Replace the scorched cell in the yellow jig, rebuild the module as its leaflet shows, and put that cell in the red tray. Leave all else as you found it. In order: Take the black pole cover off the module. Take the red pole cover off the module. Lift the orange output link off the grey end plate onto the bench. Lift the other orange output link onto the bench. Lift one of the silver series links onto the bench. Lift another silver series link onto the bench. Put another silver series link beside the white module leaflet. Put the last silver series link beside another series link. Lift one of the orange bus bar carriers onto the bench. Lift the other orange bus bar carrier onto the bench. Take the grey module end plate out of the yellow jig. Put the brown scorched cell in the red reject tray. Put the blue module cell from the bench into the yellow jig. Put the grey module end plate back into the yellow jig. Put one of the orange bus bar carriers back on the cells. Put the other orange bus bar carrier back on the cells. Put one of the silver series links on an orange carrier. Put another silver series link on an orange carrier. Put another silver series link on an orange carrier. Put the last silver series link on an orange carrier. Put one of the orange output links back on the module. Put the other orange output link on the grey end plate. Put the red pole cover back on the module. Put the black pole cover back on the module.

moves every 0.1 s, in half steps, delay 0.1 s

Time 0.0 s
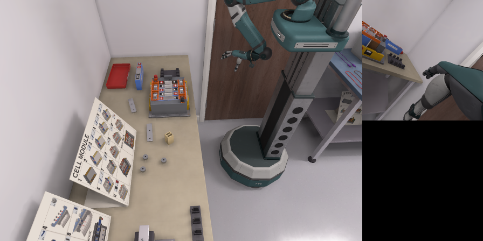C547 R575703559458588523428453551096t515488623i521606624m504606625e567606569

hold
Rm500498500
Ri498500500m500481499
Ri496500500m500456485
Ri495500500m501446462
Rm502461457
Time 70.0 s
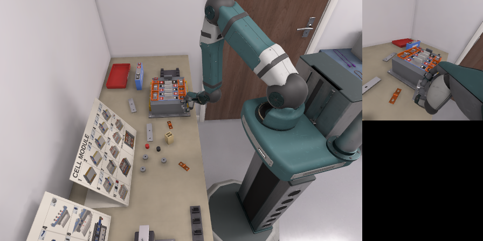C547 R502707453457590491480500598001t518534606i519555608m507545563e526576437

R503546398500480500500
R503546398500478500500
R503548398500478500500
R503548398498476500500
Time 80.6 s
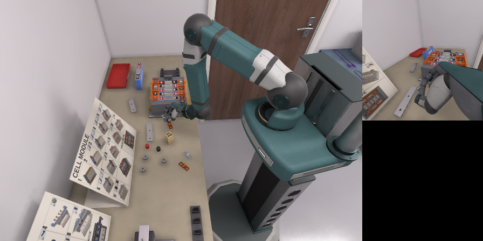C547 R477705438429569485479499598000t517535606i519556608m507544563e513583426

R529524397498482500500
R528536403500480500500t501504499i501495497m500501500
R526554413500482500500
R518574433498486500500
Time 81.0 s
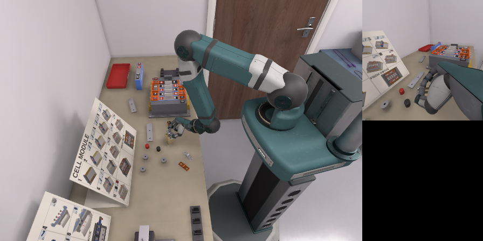C547 R484711417432569476466500594001t518535606i519556608m507545563e505593418

R513588450498488500500
R507582469500492500500
R505568481
R503550491500498500500
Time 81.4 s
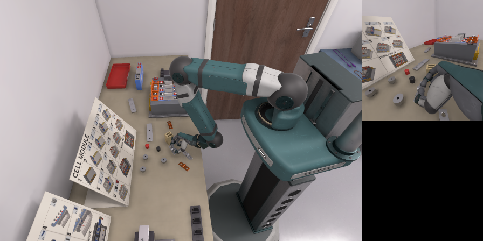C547 R487728408433568471459500591001t518535607i519556608m507545563e500613412

R502536498
R500524500
R500514502
hold
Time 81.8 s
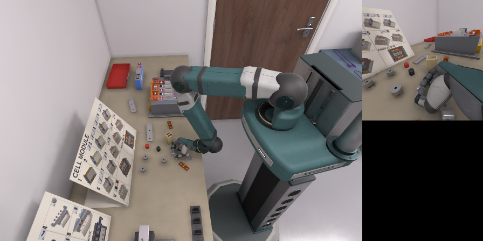C547 R487736407433568470459500591001t518535607i519556608m507545563e501622411

R500502500
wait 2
Rt500502499i500498499
Rt499500500i500499500
Rt500498500i500502500
Rt500495502i500504500
Rt500494499i499510500m500499503
Rt500494499m500498507
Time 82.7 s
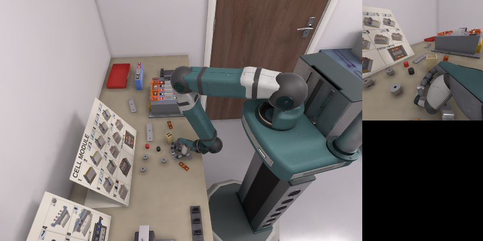C547 R487736407434569470459500591005t518532607i519558608m507545563e501622411

Rt500498499m500498507
Rm500500506
R500496500m499500504
R500488500m499500503
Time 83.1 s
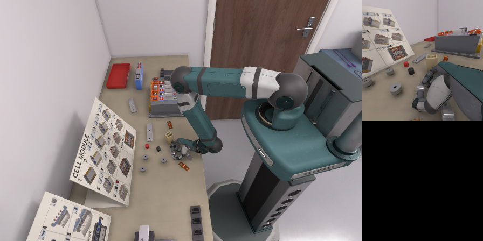C547 R487736407434569470459500591012t518527606i518566608m507543571e501622411

R504482501m500500502
R509480505500502500500
R513482506500504500500
R515486506500504500500
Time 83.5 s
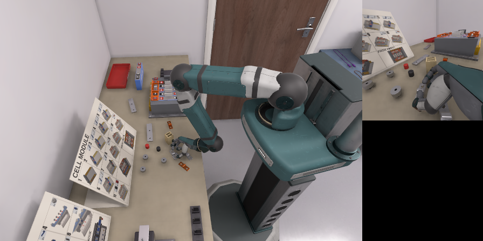C547 R488732408433569471460500592012t518528606i518566608m506543574e501619413

R515490506500504500500
R511494504
R507496503
hold
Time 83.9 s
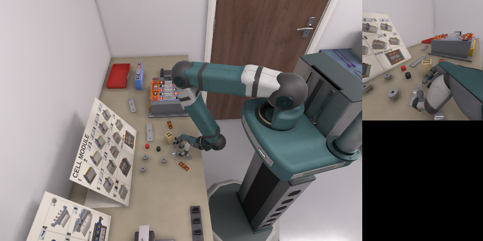C547 R491731409433569472462500592012t518528606i518566608m506543574e501618414

hold
hold
R502486516500504500500t500505500i500495500
R504468538502510498500
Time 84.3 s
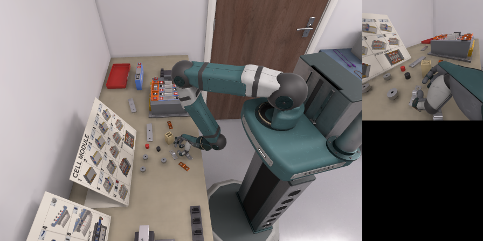C547 R491730409433569473462500593012t518528606i518566608m506543574e501618414

R507458564503514493500t500501499i500499499
R508456584505518491500t500505498i501496498m500500498
R508454596504520489500t499498500i500498500m499500500
R511454599504520489500t500502499i501495499m500500499
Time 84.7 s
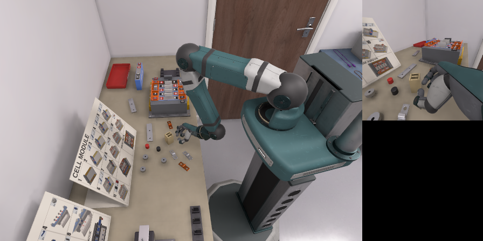C547 R492720427434573483475499597004t518533605i518560607m506543573e508603427

R511454599504518489500t500500501i500501501m500500501
R511454601502516490500t500502500i500499500
R511452601502516490500t500500501i499502501
R511452601502514490500m500500501
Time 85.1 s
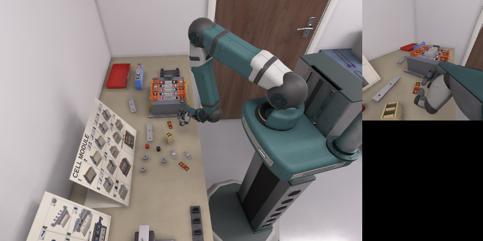C547 R494712445438578492486499599003t518534606i518560607m506543574e517590435

R511454603502512488500
R512458605502512488500
R514470607501512490500
R514484609500510488500
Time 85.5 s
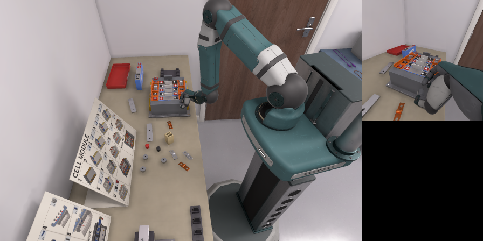C547 R496703467443582498494498600004t518533606i518561608m506543574e529575439

R513494611500508488500
R513496613500508488500
R515498613500506488500
R515500613500504488500
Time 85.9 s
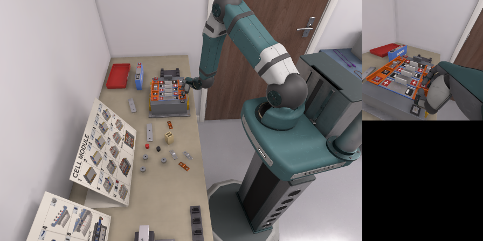C547 R498702491451587501500499600004t518533606i518561608m506543574e537572444

R515500611498504488500
R514500609499504490500
R514500593499502492500
R511502575499502494500
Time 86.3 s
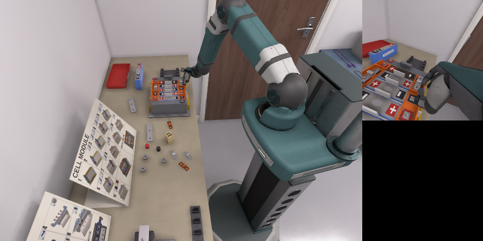C547 R500702516459591501503500600004t518533606i518561608m506543574e543578450

R509510547501502496500
R506520525502500498500
R503520510
R502516502
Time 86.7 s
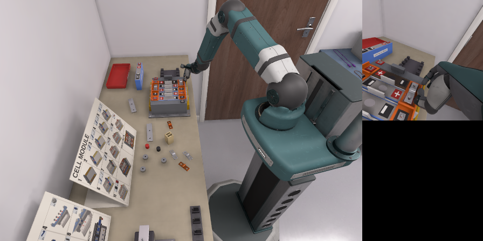C547 R501706523460592501503500600004t518533606i518561608m506543574e544583453

hold
R502502500
hold
hold
hold
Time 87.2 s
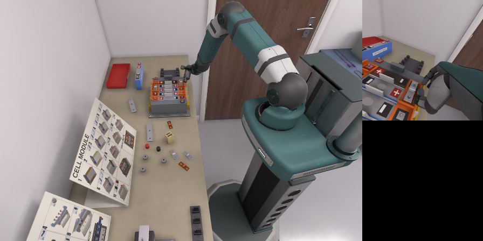C547 R502706523460592502503500600004t518533606i518561608m506543574e544583453

R488508500500498500500
R478514501500496500500
R478520501
R484520500500498500500
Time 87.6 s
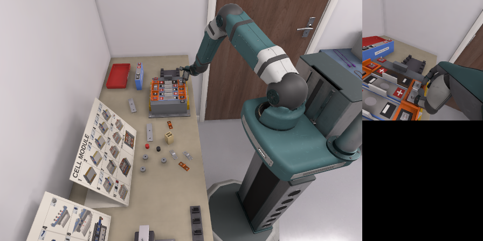C547 R499709523460592501502500600004t518533606i518561608m506543574e543585453

R492518499
R498510500
R500506500
hold
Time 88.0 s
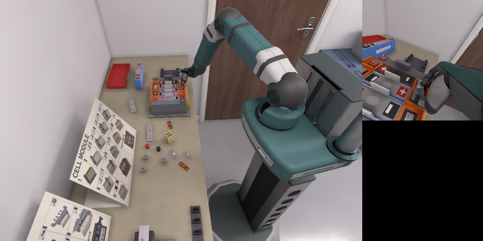C547 R497712523460592501501500600004t518533606i518561607m506543574e542589454

hold
Ri501496500
hold
R500502498i500496500
Ri500496501
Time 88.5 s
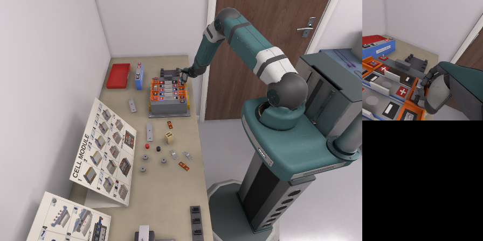C547 R497712523460592501501500600003t518533606i519558607m506543574e542589454

Ri500496500
Rt500501500i500500499
Rt500503498i500499498m500500499
Rt501505498i501497498m500500497
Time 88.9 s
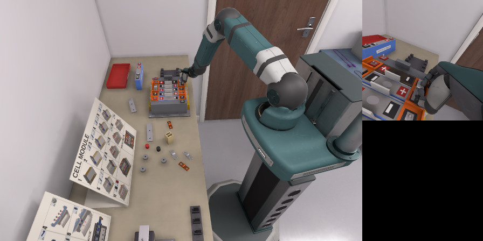C547 R497712523460592500501500600001t518533606i519556608m506543574e542589454

Rt500503499i500497499
Rt500501500i500499500m500500497
Rm500500497
Rm500500497
hold
